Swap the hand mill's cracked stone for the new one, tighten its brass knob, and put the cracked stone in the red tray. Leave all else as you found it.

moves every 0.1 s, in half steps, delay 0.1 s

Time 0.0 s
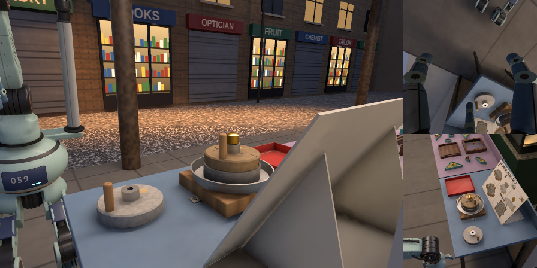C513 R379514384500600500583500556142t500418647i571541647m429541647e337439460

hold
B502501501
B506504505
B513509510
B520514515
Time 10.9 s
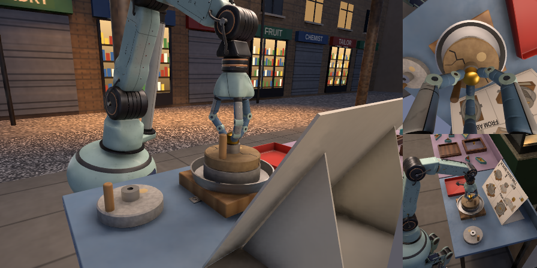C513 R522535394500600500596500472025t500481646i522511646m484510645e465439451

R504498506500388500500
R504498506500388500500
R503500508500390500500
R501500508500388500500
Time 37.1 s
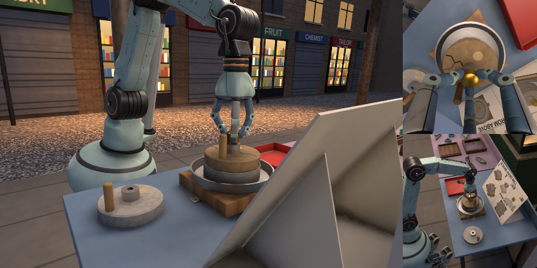C513 R523534395500600500590500456026t500479646i518511646m481510646e465439451

R500498500500400500500i486490493m517493492
R500498500500400500500
R500498500500398500500
R500498502500400500500
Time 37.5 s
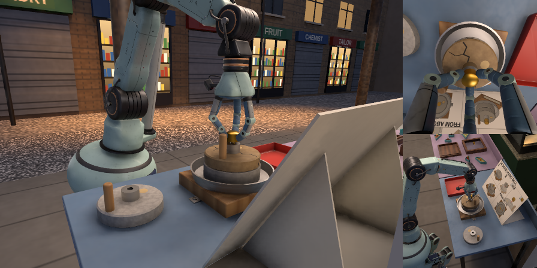C513 R523534395499600500595500530026t500479646i519511646m482510646e465439451

R500498502500400498500
R500498502500398498500
R500496502500400500500
R500496500500400500500
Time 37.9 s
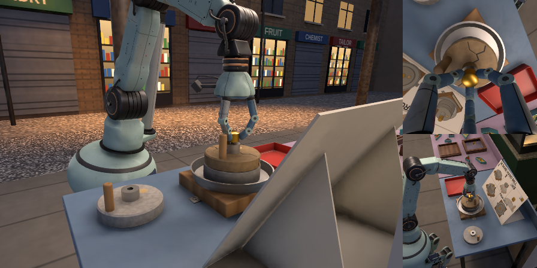C513 R523534395500600500548500588026t500479646i518511646m482510646e465439451

R500496500500398500500
R500496502498400500500
R500496502498400500500
R500498500500406500500
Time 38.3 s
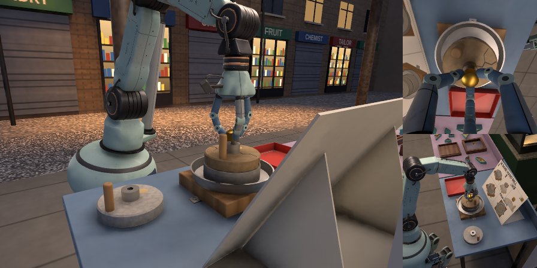C513 R523534395500600500474500597026t500479646i519510646m483511646e465439452

R500498500500442500500
hold
hold
Ri484491492m515491492
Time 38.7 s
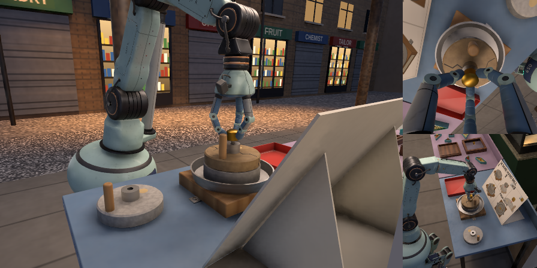C513 R523533395500600500442500582026t500479646i519510646m483511646e464439452

R500498500
R500488500
R498476498
R496462494500508500500
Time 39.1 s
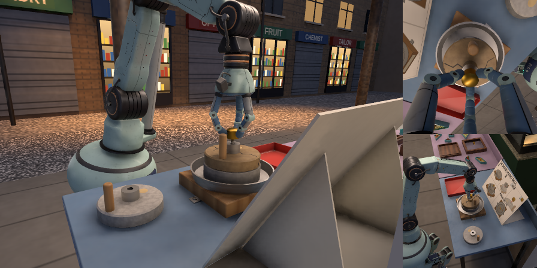C513 R523532395500600500443500582026t500479646i519510646m483511646e464439452

R493452485500518500500
R476460458502526500500
R462476431502532500500
R455492419500536500500
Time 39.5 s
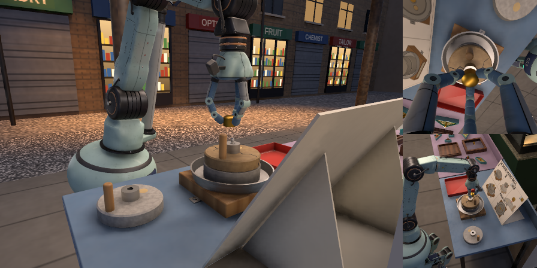C513 R519523389500600500456500590026t500479646i519510646m483511646e463439452

R455498417498536500500
R455498419498534500500
R453500418500534502500
R455508419500534502500
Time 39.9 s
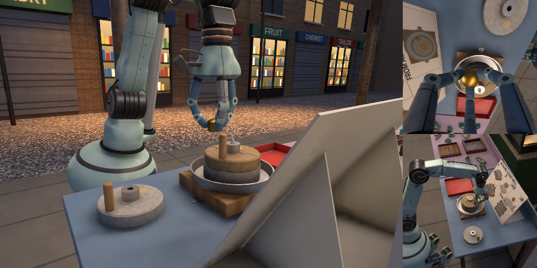C513 R509523371500600500481500598026t500479646i519510646m483511646e464441444

R457520421498536500500m514491493
R462540433498536500500
R469560444498534500500
R479578462498534500500
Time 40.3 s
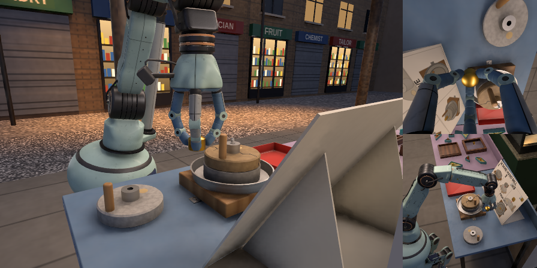C513 R501529355500600501508499600026t500479646i519510646m482510646e465446433

R486588477498534500500
R493590489498528500500
R496592496500522500500
R498588500500514500500
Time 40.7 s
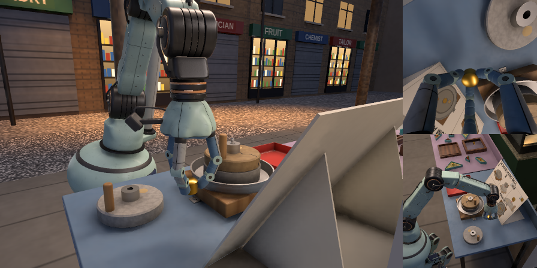C513 R498549350500600500530500595026t500479646i519510646m482510646e467452425

R500578500
R500560500
R500546502
R500528502
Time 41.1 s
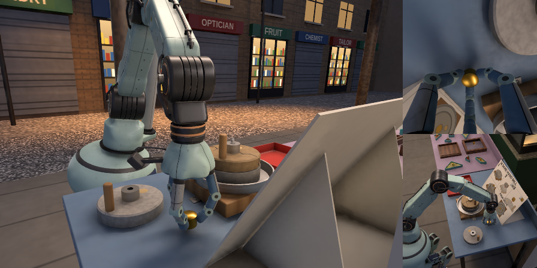C513 R498564350500600500534500594026t500479646i519510646m482510646e469457419

R500514500
R500504500
hold
R500500500
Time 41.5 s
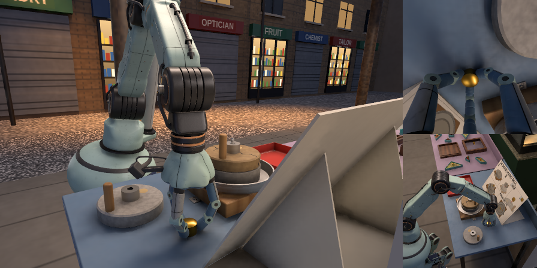C513 R498567350500600500534500594026t500479646i519510646m482510646e470458418

hold
Rt500509496i488493494m511493495
Rt500503499i496498499m504498499
R500498500t500499500i501500500m499500500
Rt500497500i503501500m497502500
R500494500t500495500i504502500m496502500
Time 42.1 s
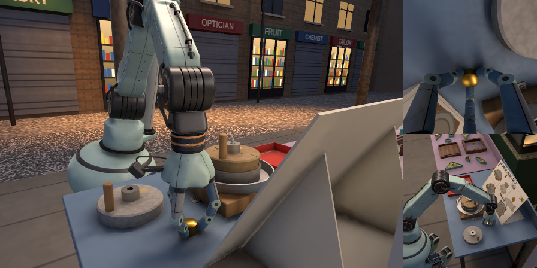C513 R498567350500600500534500594028t500478646i520511646m481511647e470458418

R500476500t500483500i515509500m485509500
R500456500i513508500m487508500
R500434500500508500500t500489500i509506500
R502416500500518500500t500497500
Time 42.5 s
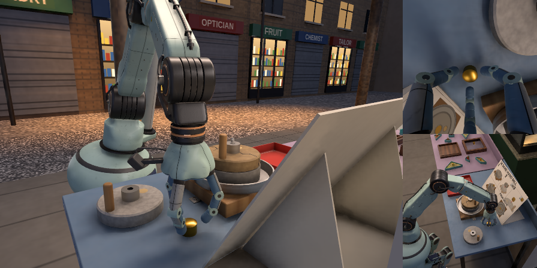C513 R498562350500600500534500594054t500464647i530517647m471517647e469456420

R502404504500526500500m499500500
R505394510502532500500
R514398525502534502500
R523404540502536502500
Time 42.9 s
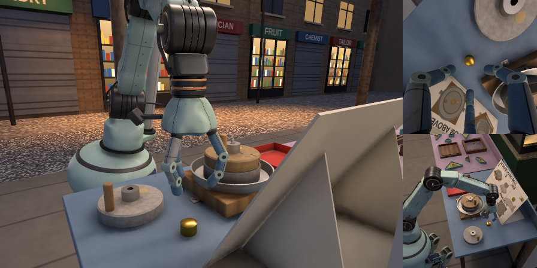C513 R498542351500600500551500586061t500461647i533519647m467519647e466450427

R535426561500536500500
R545446579500536500500
R550470590502534500500
R554486594502534500500
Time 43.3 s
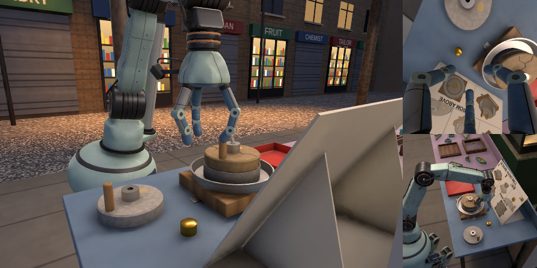C513 R505525363500600499572501569061t500461647i533519647m467519647e465443439

R554496596502534500500
R552502596502536500500
R547506584502536500500
R540510567502534500500
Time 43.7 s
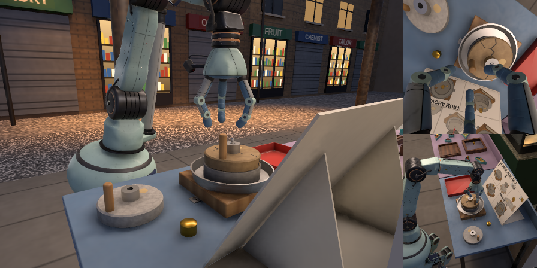C513 R517523384499600499588501548061t500461647i533519647m467519647e463439450

R526518544502528498500
R514524525502522498500
R505516510502512500500
hold
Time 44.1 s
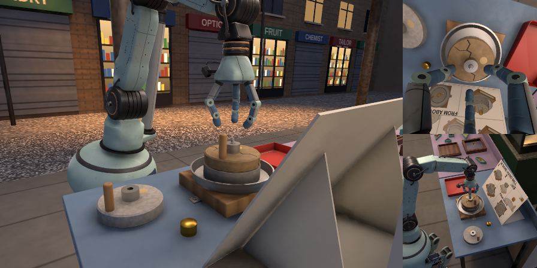C513 R523526395500600499596500528061t500461647i533519647m467519647e463438453

hold
R500500500
R500502500t500505500i496498500m505497500
R500516500
R500530500t500505500i496498500
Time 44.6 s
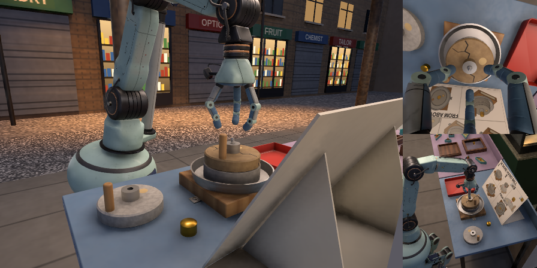C513 R523527395500600500596500526059t500462647i533519647m467519647e463438453

R500542500t500505500i496498500m505497500
R498546500t500505500i496498500m505497500
R500542500t500505500i496498500m505497500
R500534500t500505500i496497500m505497500
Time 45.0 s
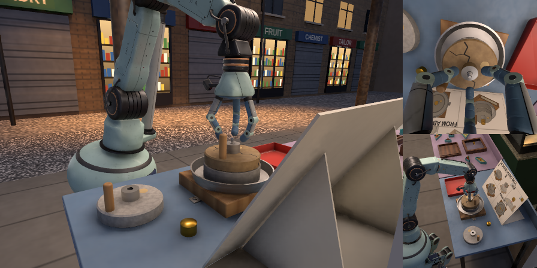C513 R523536395499600500596500526046t500469647i528516647m474515647e465440451

R500522500t500505500i496497500m505497500
R500514500t500505500i496497500m505497500
R500508500t500505500i496498500m501500500
Rt500501500i496498500
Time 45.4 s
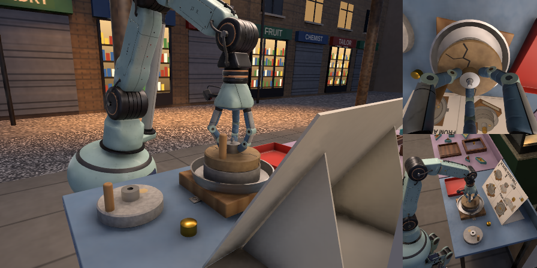C513 R523541395500600500596500526036t500475647i523513647m478513647e467440450

Rt500500499i496498500
R500500500t500509496i490494495m513492494
Rt500517493i482490491m522487489
Rt500519492i480489489m524486487
hold
Ri481489489
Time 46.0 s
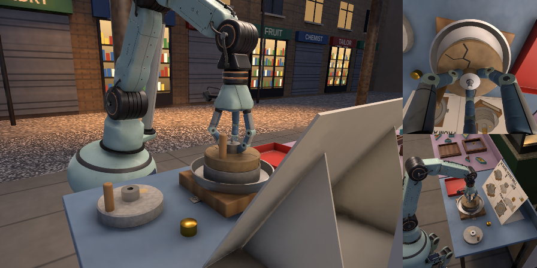C513 R523542395500600500596500526031t500477646i520512646m479512647e467441450

R500496500t500517493
R500486500
R500472500t500518492i479488488m524486487
R500450500t500520490i477486486m526484484
R500428502t500523489i474485484m528483482
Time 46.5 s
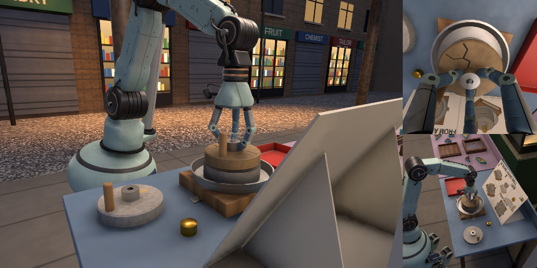C513 R523539395499600500596501526031t500477647i520512646m479512647e466440450

R504404504t500524488i473484483m530482481
R511396511m529482481
R533424533i473485483
R557458558
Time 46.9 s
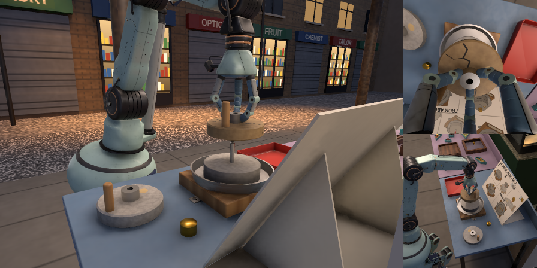C513 R524521397500600500596500526030t500477647i520511646m480512647e462438454

R572480568
R572490572
R570494573
R570494573
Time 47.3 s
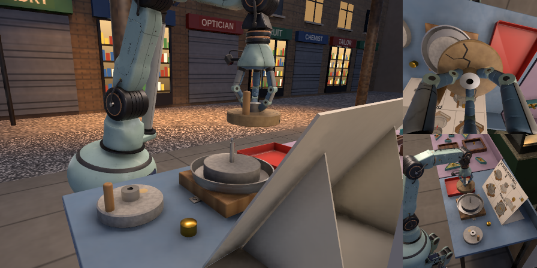C513 R539518412499600500596501526030t500477647i520511646m480512647e465439456

R572494570
R570498571
R566512567
R561530563
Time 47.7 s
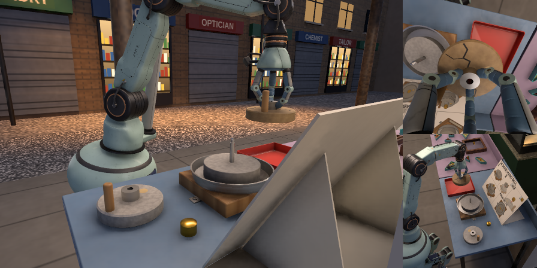C513 R555519427499600499596501526030t500477647i520511646m480512647e473442456

R548556548502502498500
R531574532
R513580515
R504572506
